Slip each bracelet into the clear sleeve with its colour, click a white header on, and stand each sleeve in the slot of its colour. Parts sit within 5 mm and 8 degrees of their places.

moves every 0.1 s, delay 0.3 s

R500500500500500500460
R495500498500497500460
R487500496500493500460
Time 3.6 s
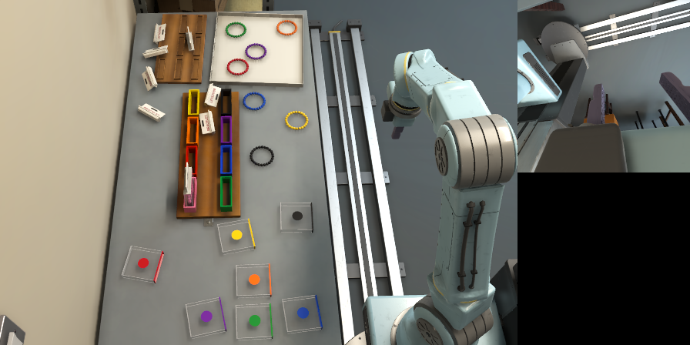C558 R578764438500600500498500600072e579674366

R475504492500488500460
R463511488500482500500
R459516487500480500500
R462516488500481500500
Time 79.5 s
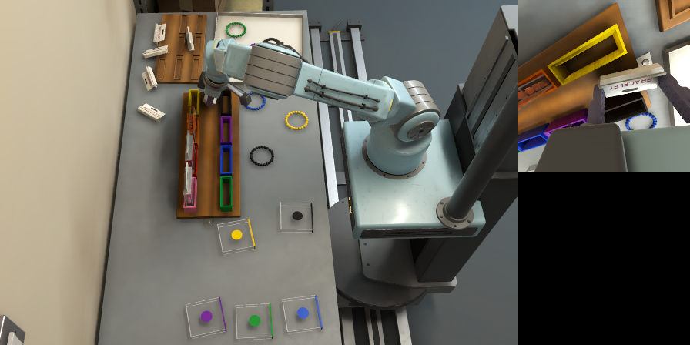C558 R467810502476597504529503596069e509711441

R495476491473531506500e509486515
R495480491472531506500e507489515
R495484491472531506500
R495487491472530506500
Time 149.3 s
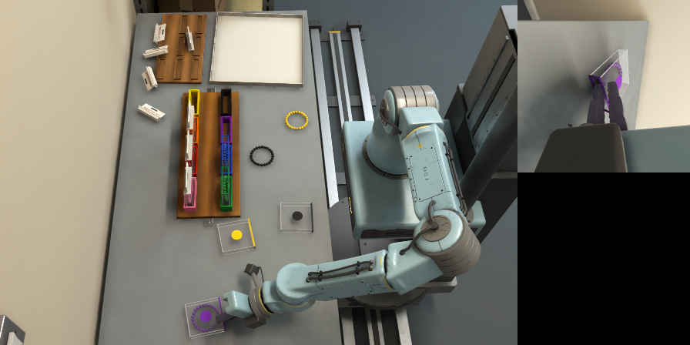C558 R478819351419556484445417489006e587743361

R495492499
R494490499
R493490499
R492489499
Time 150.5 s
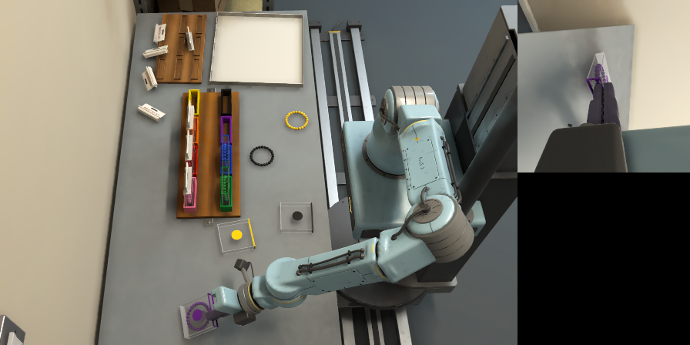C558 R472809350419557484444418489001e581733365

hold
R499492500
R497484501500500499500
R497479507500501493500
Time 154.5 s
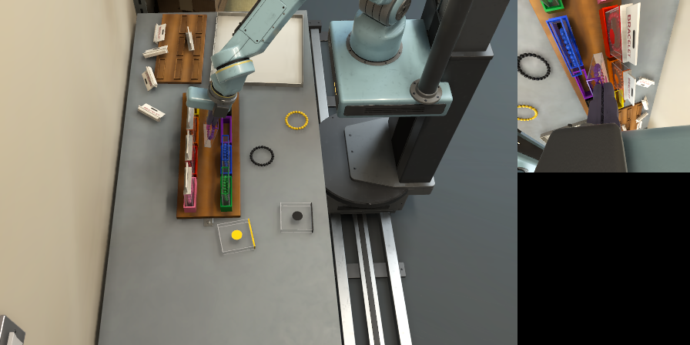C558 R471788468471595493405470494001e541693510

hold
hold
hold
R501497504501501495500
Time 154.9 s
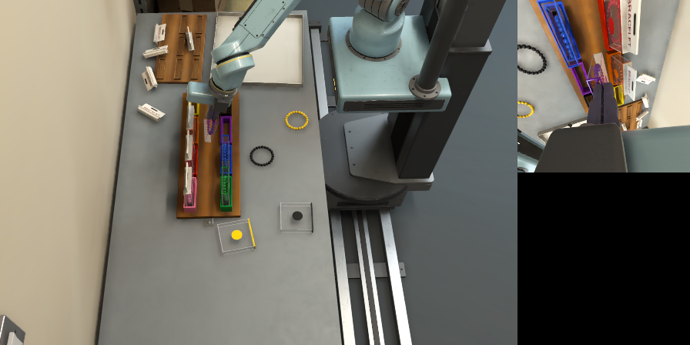C558 R471788470471595493405470494001e541693512

R502496508502502489500
R502499516503503484500
R503503520504503480500
R502507516503503484500
R501511509502502491500
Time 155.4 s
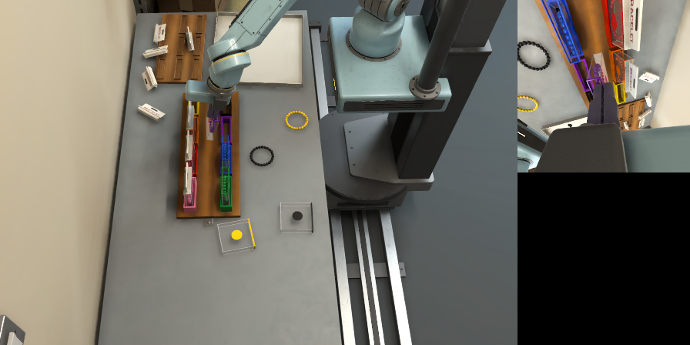C558 R472787472481598496402481495001e537694515

R501508503
hold
hold
hold
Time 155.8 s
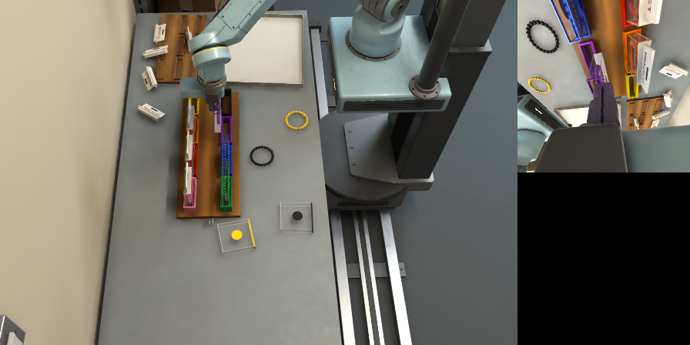C558 R473790478500600500400500498001e531697516

R505502497501500499500
R510503493
R512504491501499499500
R510504493
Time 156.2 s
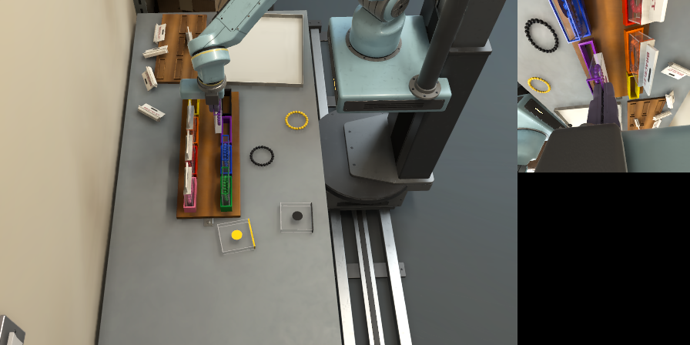C558 R473791478500600500400500498001e531697516

R505507496
R502510499
R500514500
R500517500
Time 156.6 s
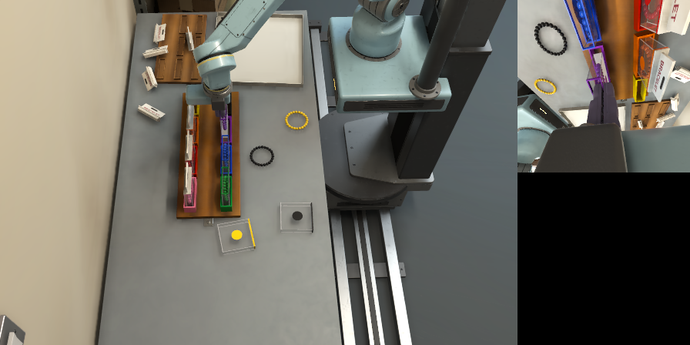C558 R477793475501600501400501498001e532698514

R500517501
R500513500
R500506500
R500502500
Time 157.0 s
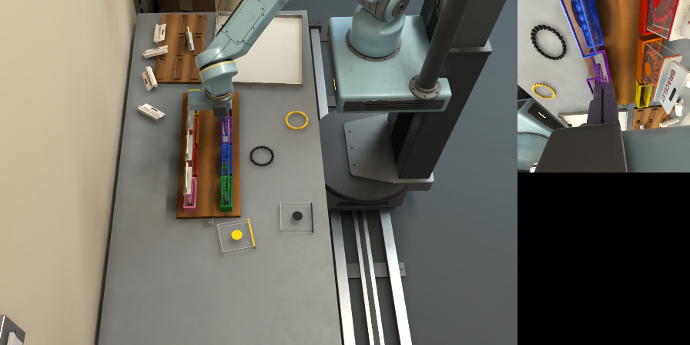C558 R477799475502600501400502497001e530701512

hold
hold
R500502500501500500510
R500502500501500500507
hold
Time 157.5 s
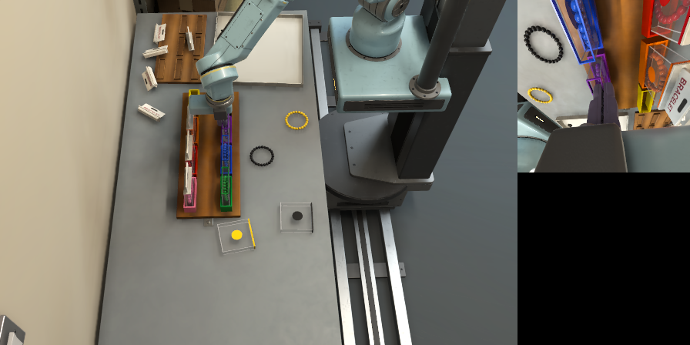C558 R477801475501600501400501498001e530701512

hold
R500498500
R501495499500500499500
R501489499
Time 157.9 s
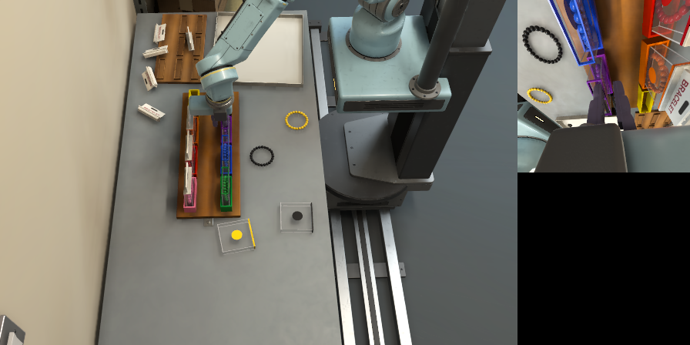C558 R477802475501600502400501498013e530701512

R500483500
R498476501500502500500
R493468503499503501500
R482467509498508503540
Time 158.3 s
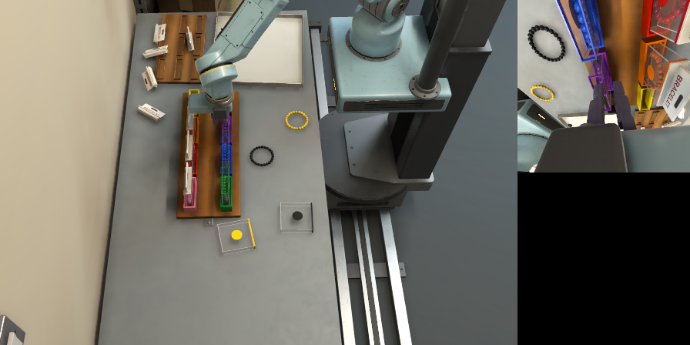C558 R478797475502600502400502498013e531700513

R467472517496514506540
R456484523494519507540e493499511
R452499525493521507540
R453513524492521507539
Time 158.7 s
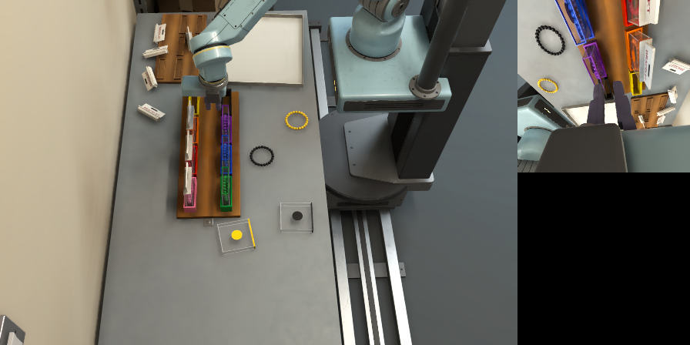C558 R470784479497600499401498510020e533696518

R456524523492520507500
R460533521492518506500
R466542518493514504500
R474546514495511503500
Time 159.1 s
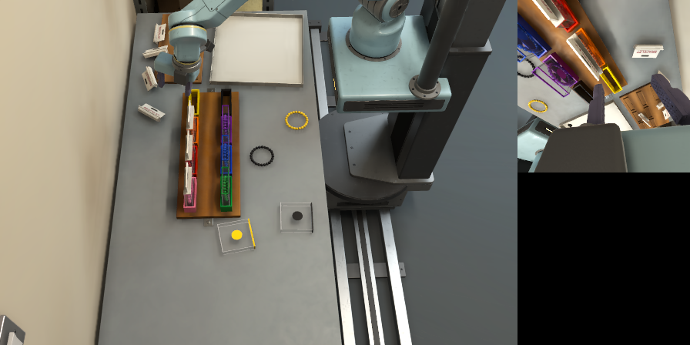C558 R450788489485598490409490541072e525700522

R483546509497508503500
R492539504498504502500
R497529502
R499517501499501500500
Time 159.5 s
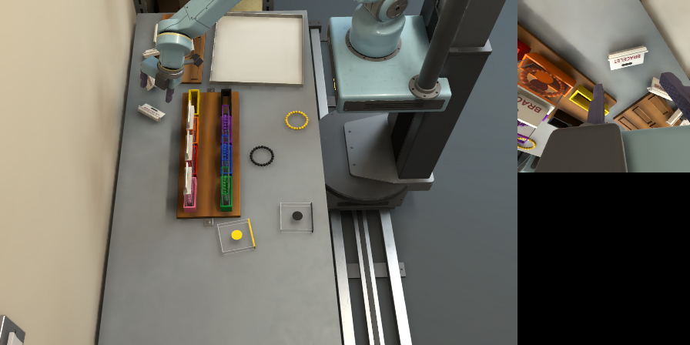C558 R438807496478597486418490557072e513711523

hold
hold
hold
R500500500
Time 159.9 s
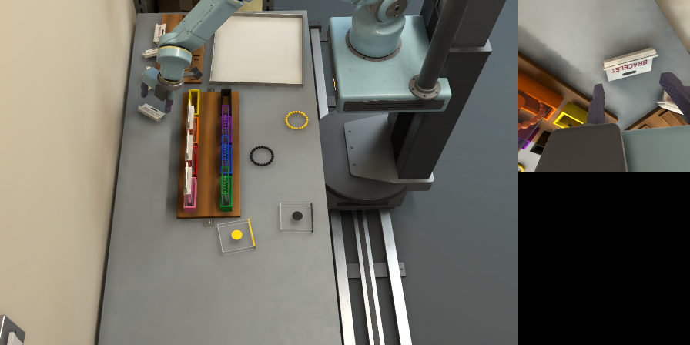C558 R437815496478596485419490559072e510715523

R499501500
R496507499500499501500
R493513498
R494514497
R496511498
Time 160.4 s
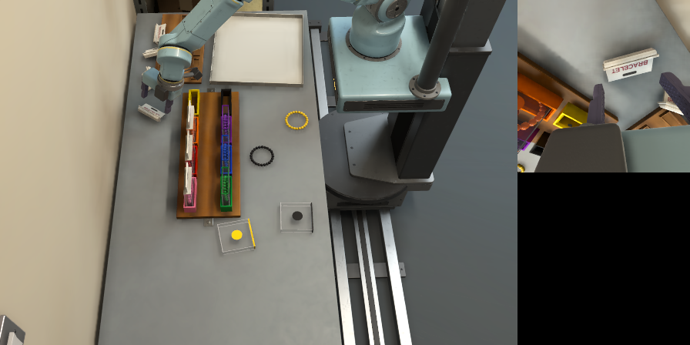C558 R436816496477596485419490558072e509716523

R497506500
R497503501499500499500
R499501501498499497500
R499501500497498495500
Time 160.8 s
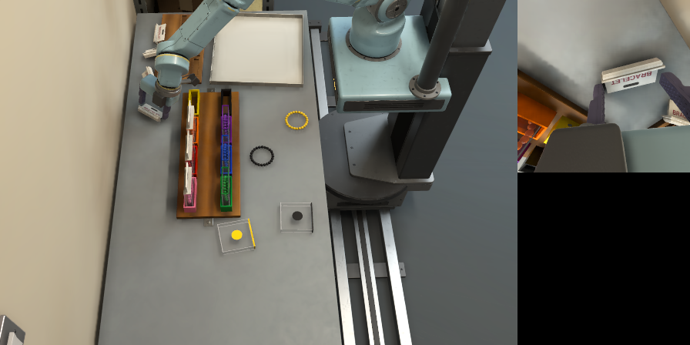C558 R434821496477596485419490558072e507720523

R500501500497498494500
R499501500497499496500
R500500500498499498500
hold
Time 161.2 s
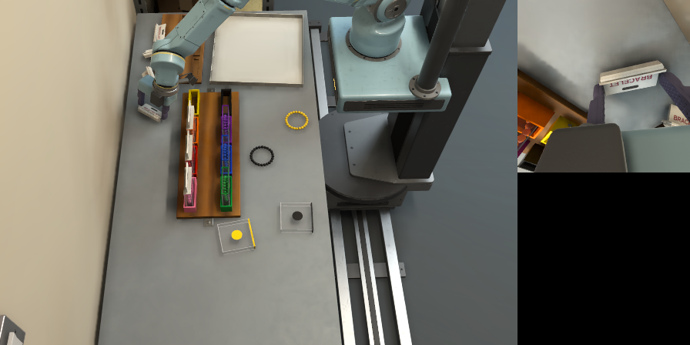C558 R434821496483597480417497556072e504722526

hold
R500500500500500500460
R500500500500500500460
R500500500500500500460
R500500500500500500490
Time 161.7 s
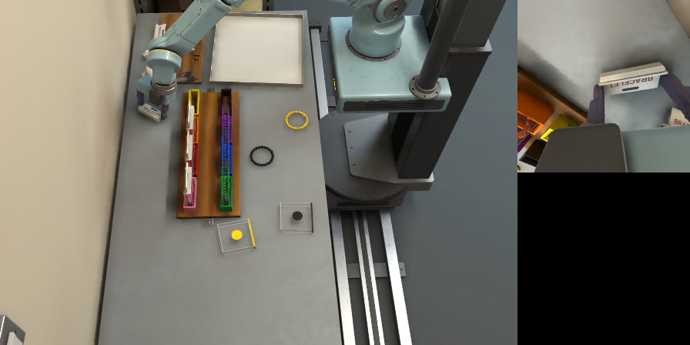C558 R434821496485597478417500556072e503723528

R500500500500500500490
R500500500500500500490
hold
hold
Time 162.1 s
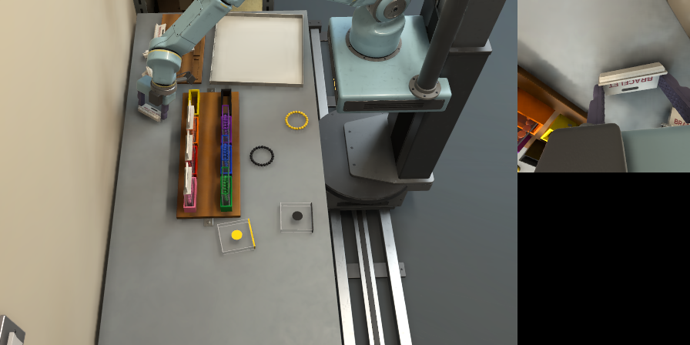C558 R434821496485597478417500556069e503723528

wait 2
R501491500
R503480499501499499500
R506466498504497498500e514483491
R510457497508494496500
R517454494515488493500
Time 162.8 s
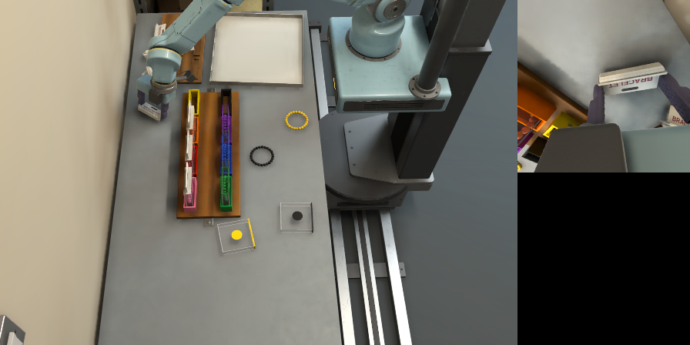C558 R435817496486597479417500555069e505720528

R521456493521484490500
R523462491525481489500
R524467491527479490500
R524473490529478492500
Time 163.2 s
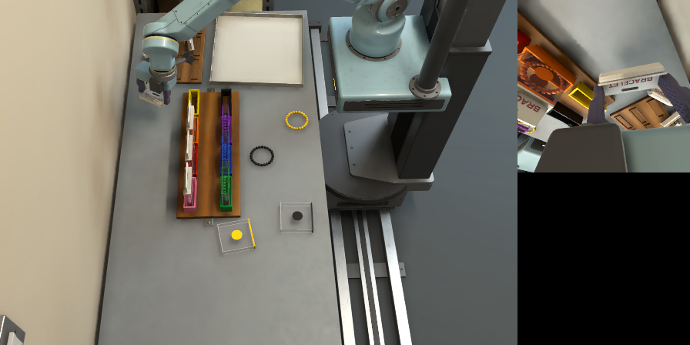C558 R441798493497600497409499541069e513714520

R523476490529477494500
R521480490529477497500
R520483490528476499500
R519485489527475501500
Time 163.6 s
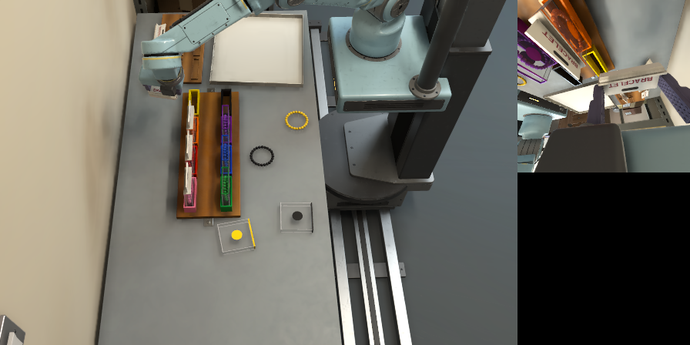C558 R451785489504592538400500509069e519717506

R518486488526474504500
R517488488524474506500
R517490487522474508500
R516493486519473510500
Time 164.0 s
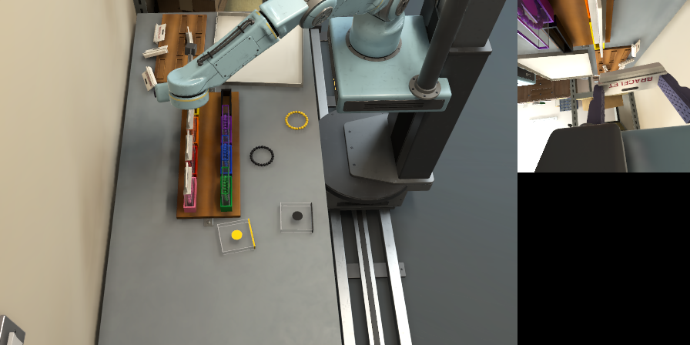C558 R459779485482570569404502473069e532717493

R515495485517472511500
R515497485515471512500
R515499484512472513500
R515501483509471513500
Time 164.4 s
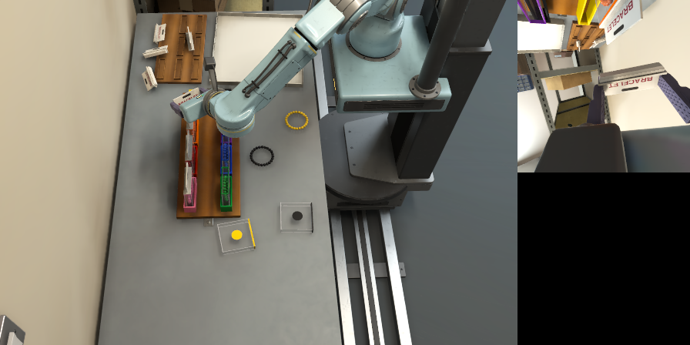C558 R466775479445544571422503438069e550712486

R515504483507471514500
R515508483505471514500
R515512482504471513500
R514519484502473512500
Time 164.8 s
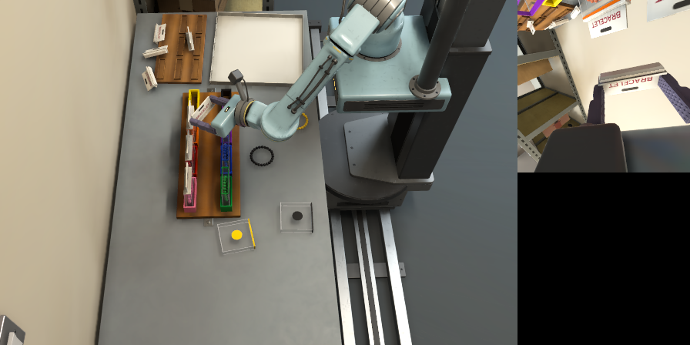C558 R472775471413520544455502411069e566709482

R513527486499476510500
R509527489499483506500
R504521494499491503500
R501512498
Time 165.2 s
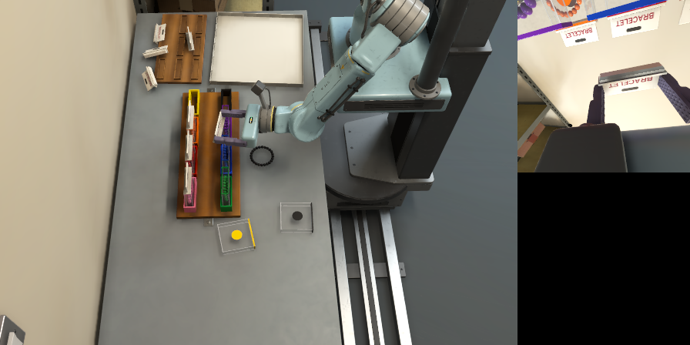C558 R478784464400503507493501400069e575716475

R500504500500499500500
R500500500
hold
hold
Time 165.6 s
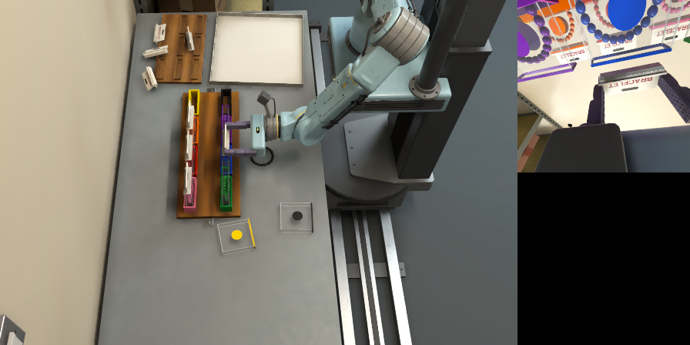C558 R480790463400500498502500400069e576721472

hold
R499503500
R497506501
R498509501500499499500
R499510500
